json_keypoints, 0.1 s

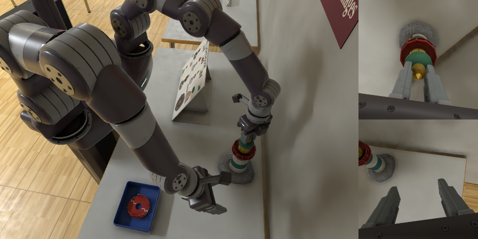R 496 -173 285, 47 29 -83, 52 -85 0, 68. L 538 88 238, 0 1 -100, 67 75 0, 24. Base. Camera 501 -413 917, -26 56 -78, 92 39 -3
{"right": {"points": [439.6, -207.1, 384.7, 473.0, -135.0, 284.6, 519.2, -210.0, 284.7]}, "left": {"points": [538.2, 87.6, 358.1, 552.3, 104.9, 238.2, 522.9, 71.9, 238.1]}, "base": [0.0, 0.0, 0.000]}

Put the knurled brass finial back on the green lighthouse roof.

{"right": {"points": [439.9, -207.5, 384.2, 473.2, -135.4, 284.1, 519.3, -210.3, 284.2]}, "left": {"points": [538.0, 86.7, 357.3, 554.0, 94.5, 237.4, 521.4, 80.8, 237.3]}, "base": [0.1, 0.0, 0.000]}
